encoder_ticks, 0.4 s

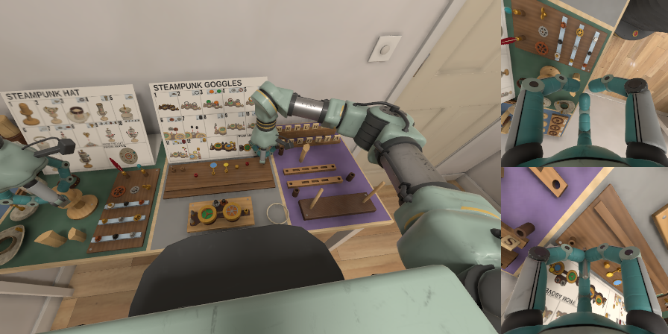R joints 77 26 -83 90 -138 111 101, 533 -118 874, 0 0 -100, -26 97 0, 1, tips 0 -8 131, 8 5 132, -7 4 132. L joints 106 77 -90 127 -122 125 -123, 346 373 1035, 0 1 -100, -65 -76 -1, 16, tips 0 15 133, 14 -8 133, -14 -8 133. Torso joints 359. Base. Head -8 52. Camera 101 -9 1387, 61 -9 -79, -14 -99 0
2927,2348,1107,3069,480,3311,3201,1,0,-8,131,8,5,132,-7,4,132,3257,2921,1029,3495,663,3476,651,16,0,15,133,14,-8,133,-14,-8,133,359,0,0,2048,1957,2639

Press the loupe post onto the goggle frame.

2889,2327,1116,3325,415,3403,3458,0,0,-1,126,-3,-2,122,5,-3,122,3257,2921,1028,3494,663,3475,650,15,0,15,133,14,-7,133,-14,-8,133,359,0,0,2048,1957,2639
